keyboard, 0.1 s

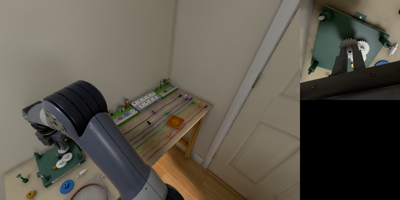R -415 566 359, 0 100 0, 99 0 -11, 13. Base. Camera 1428, 0 62 79, 100 0 0

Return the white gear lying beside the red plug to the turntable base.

> d1 f2 s1 x13
